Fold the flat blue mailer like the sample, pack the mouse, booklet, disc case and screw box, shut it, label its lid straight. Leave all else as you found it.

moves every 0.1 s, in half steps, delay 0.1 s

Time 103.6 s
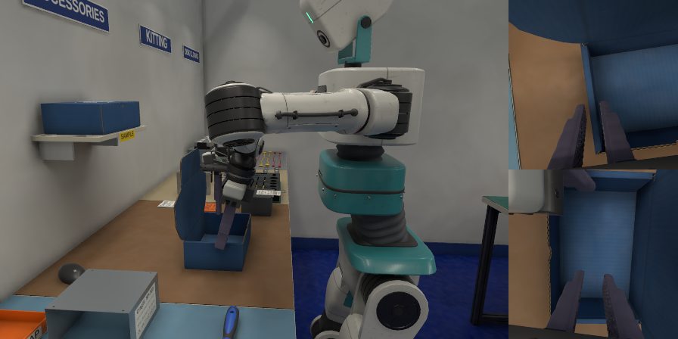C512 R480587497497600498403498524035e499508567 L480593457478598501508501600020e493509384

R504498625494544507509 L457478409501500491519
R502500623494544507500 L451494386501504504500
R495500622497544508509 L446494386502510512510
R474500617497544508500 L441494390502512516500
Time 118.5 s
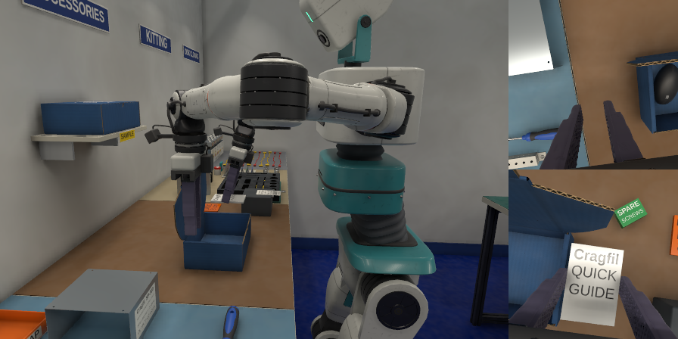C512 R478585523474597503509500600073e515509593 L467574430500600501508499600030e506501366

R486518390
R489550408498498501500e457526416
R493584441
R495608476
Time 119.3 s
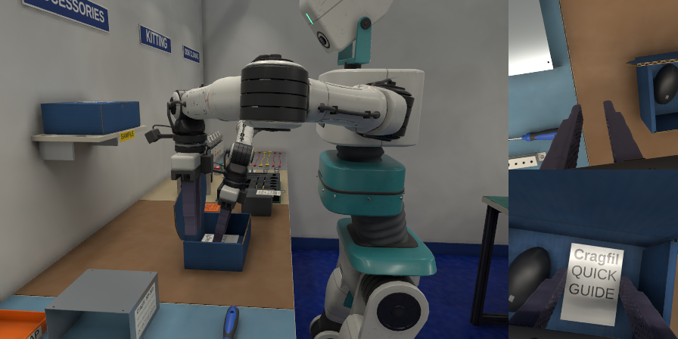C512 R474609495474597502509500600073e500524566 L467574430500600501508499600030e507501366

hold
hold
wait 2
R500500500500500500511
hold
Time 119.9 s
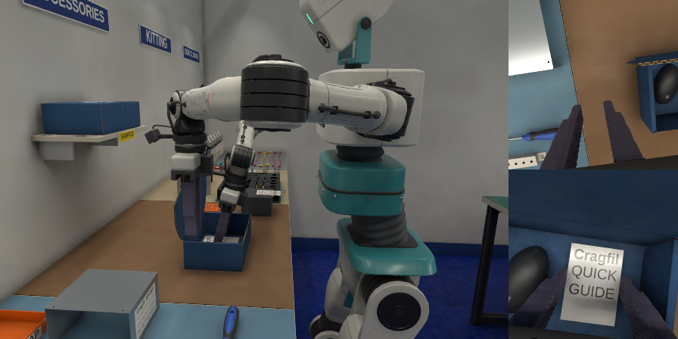C512 R474610496474597502508501600073e500525566 L467574430500600501508499600030e507501366

hold
hold
hold
hold
R500492500
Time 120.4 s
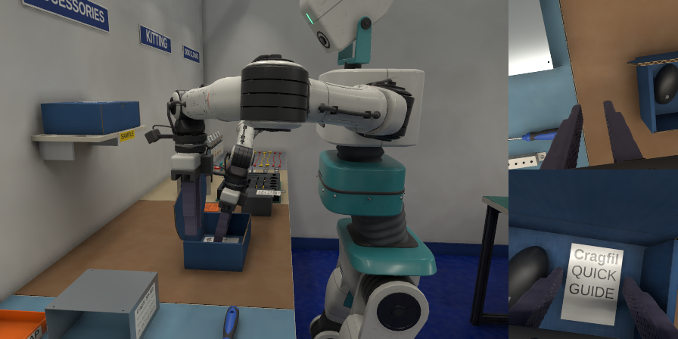C512 R474610496474597502508500600084e500525566 L467574430500600501508499600030e507501366

R500470500e498476505
R498444501500500500503
R499416503
R500400511502496499507
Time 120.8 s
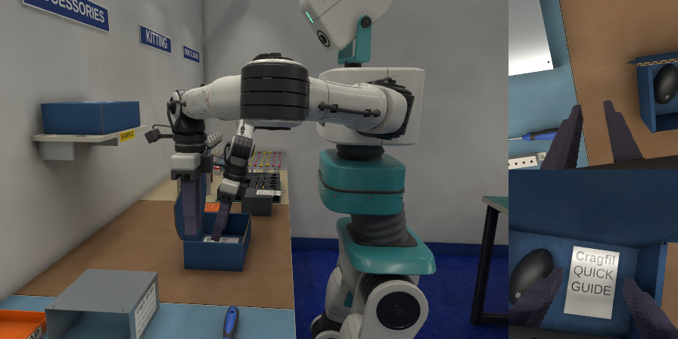C512 R474601496474597502508501600084e500520567 L467574430500600501508499600030e506501366

R497414542503480497500
R492442576504462494503e535452581
R489474600505450492500
R488496611507444491504
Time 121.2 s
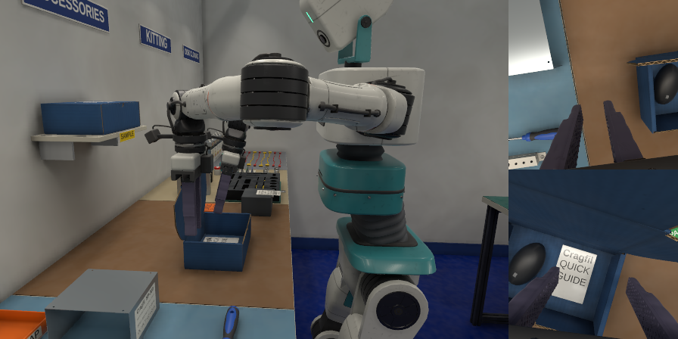C512 R473584507476597499488498599094e504509578 L467574430500600501508499600030e507501366

R487506614509442490500
R485506614510442492503
R485506614508440493500
R483506613508440493504
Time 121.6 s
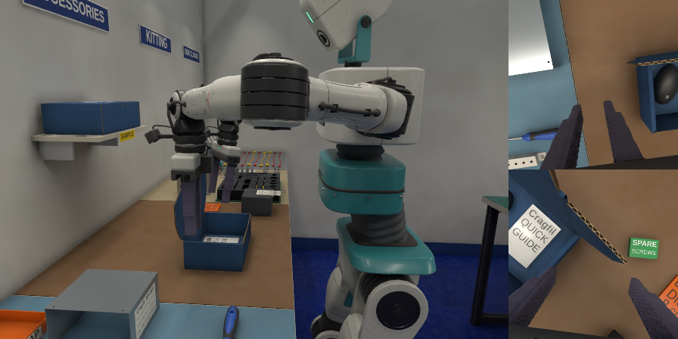C512 R471585533484599495447495584101e519508597 L467574430500600501508499600030e507501366

R476506612510442492500e541492529
R469506610510440492503
R464506608508440493500
R461508607507442491504
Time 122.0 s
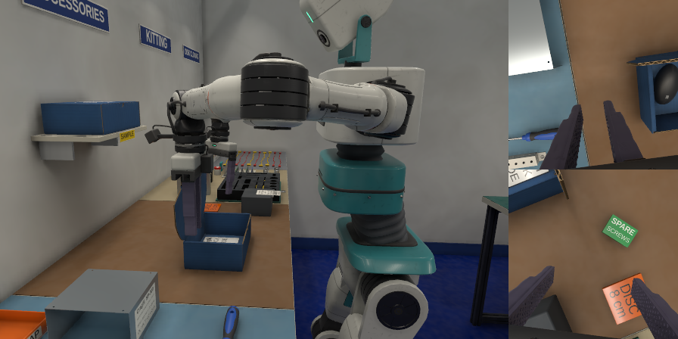C512 R465587558493600495415496552108e529507605 L467574430500600501508499600030e507501366

R457508606510440492500
R460506598509444495500
R476502560505466496500
hold
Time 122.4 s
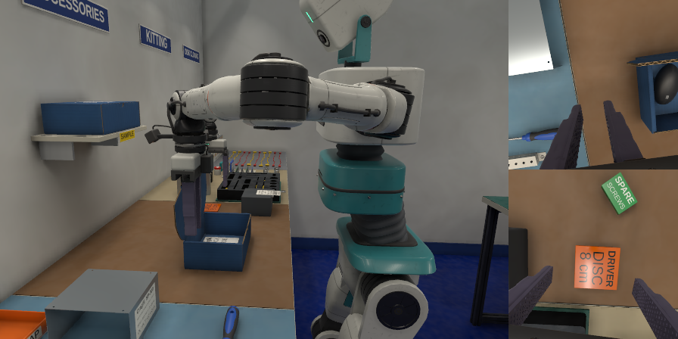C512 R457588580501600498401501513112e527509603 L467574430500600501508499600030e506501366

R497500499503498501500
hold
hold
R500500500
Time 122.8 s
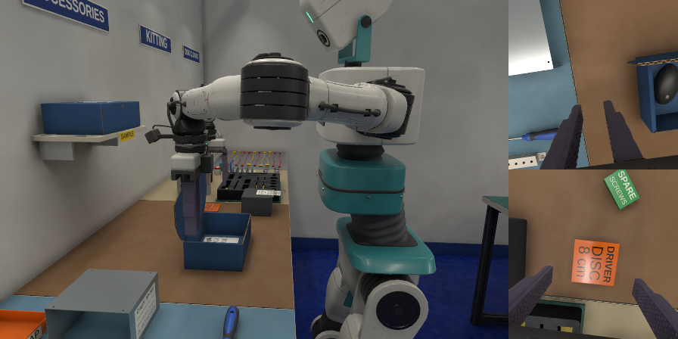C512 R457588580500600499401500512112e527509603 L467574430500600501508499600030e506501366

R500504500501512502500
R500508500500534500500e498496501
R500512500500548500500e495498498
R497512499500552500500e497500499
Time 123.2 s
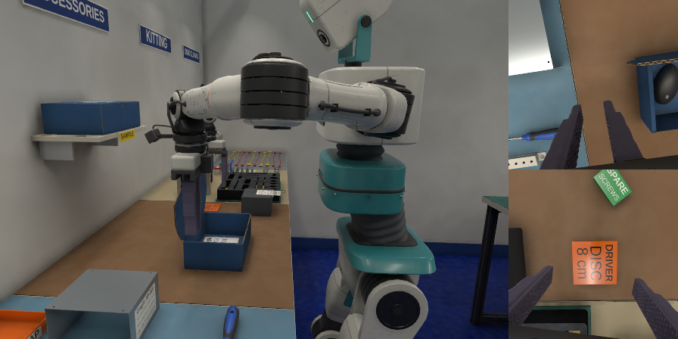C512 R457589580500600499404500528112e527509603 L467574430500600501508499600030e506501366

R498514501500554500500
R498512501500554500500
R500512500500552500500
R499512498500552500500
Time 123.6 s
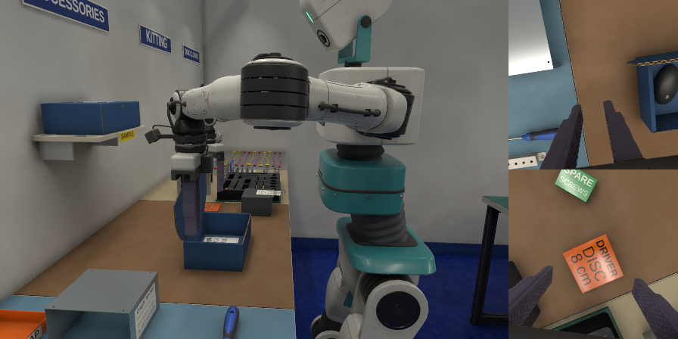C512 R456592580500600499424500564112e527509603 L467574430500600501508499600030e506501366

R499514498500554500500
R500514500500554500500
R500512500500552500500e497498499
R500512500500552500500
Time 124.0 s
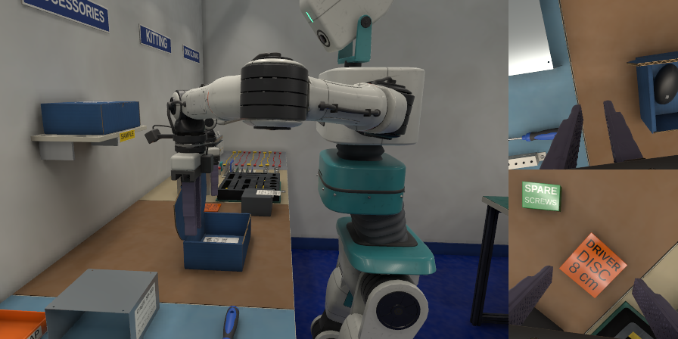C512 R456595580500600500456500590112e526511603 L467574430500600501508499600030e506501366

R498512501500554500500
R498514501500554500500
R500514500500552500500
R500512500500552500500
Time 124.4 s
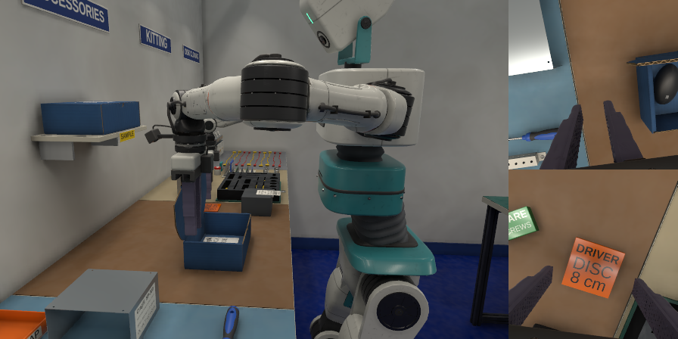C512 R456598580500600500495500600112e526511602 L467574430500600501508499600030e507501366

R500512500500554500500
R500514500500554500500e497500497
R500514500500552500500e497500497
R499514498500552500500e497502497
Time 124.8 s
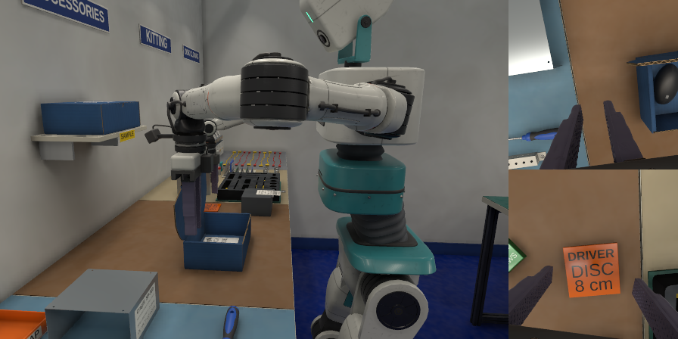C512 R456601580500600500536500593112e525512602 L467574430500600501508499600030e506501366

R500514500500554500500
R498510501500554500500
R500512500500552500500
R500514500500552500500
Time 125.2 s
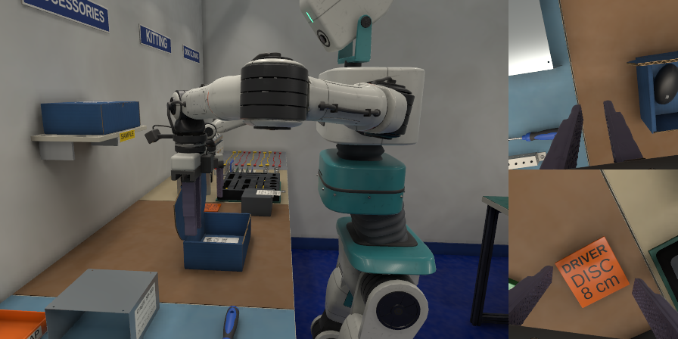C512 R456604580500600500570500571112e525514601 L467574430500600501508499600030e506501366

R500514500500554500500
R500512500500554500500
R500512500501552502500e497498499
R500512500501552502500
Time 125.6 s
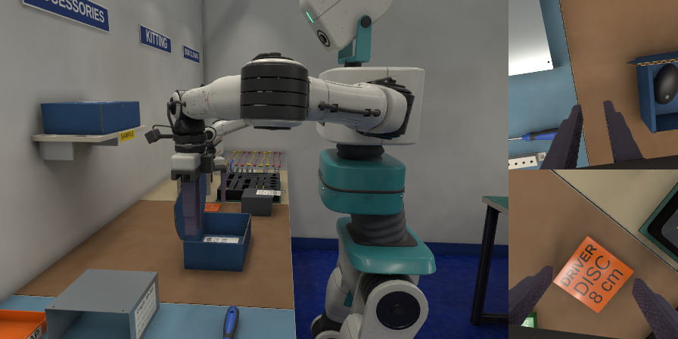C512 R456607580500600500593500537112e524515600 L467574430500600501508499600030e506501366

R499512498500552500500
R500514500500554500500
R500514500500542500497
R500516500
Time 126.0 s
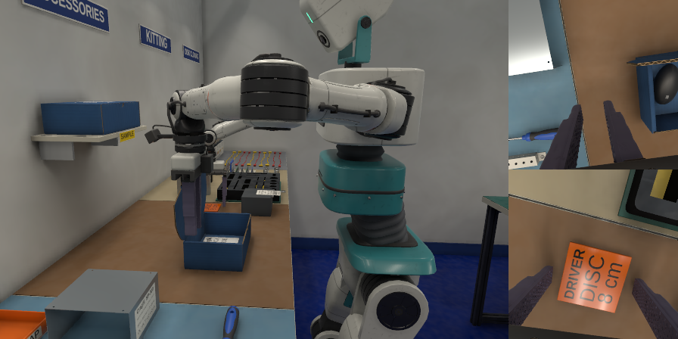C512 R456610580500600501600500498112e523516600 L467574430500600501508499600030e507501366

R500514500
R500508500500500500500
R500502500500500500497
R500500500500500500497
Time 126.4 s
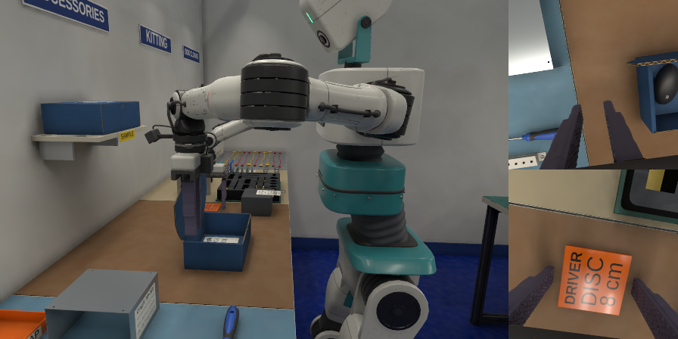C512 R456612580500600500600500494108e523517599 L467574430500600501508499600030e506501366

R500500500500500500497
R500500500500500500497
R500500500500500500497
R500500500500500500497
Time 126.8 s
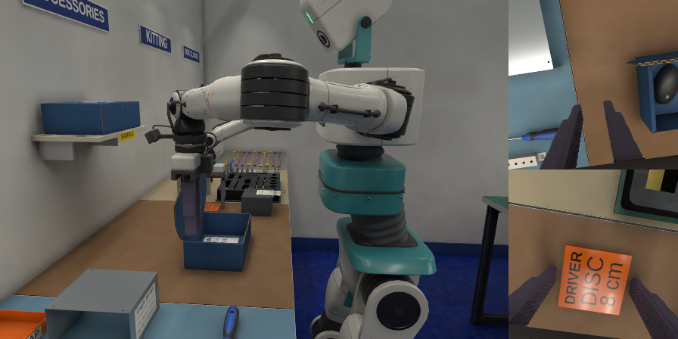C512 R456612580500600500600500494102e523517599 L467574430500600501508499600030e506501366

R500500500500500500497
R500500500500500500497
R501500502500500500497
R500500500500500500497
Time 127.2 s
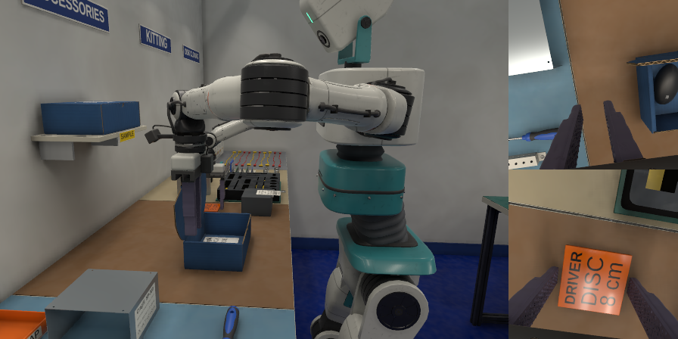C512 R456612580500600500600500494096e523517599 L467574430500600501508499600030e506501366

R500500500500500500497
R500500500500500500497
R500500500500500500497
R500500500500500500497
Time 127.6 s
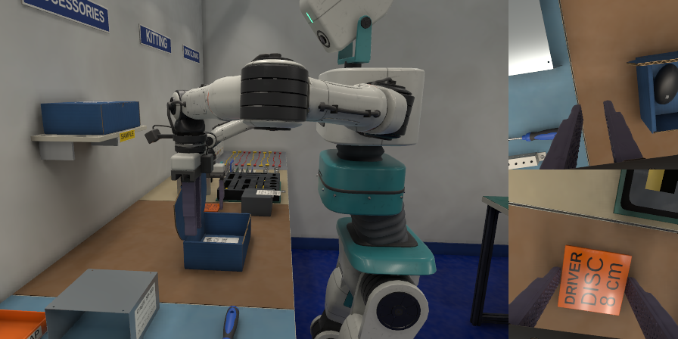C512 R456612580500600500600500494090e523517599 L467574430500600501508499600030e506501366

R500500500500500500497
R500500500500500500497
hold
R500500500500500500497
R500500500500500500497
R500500500500500500497
hold
R500500500500500500497
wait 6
R501484502
R501466502
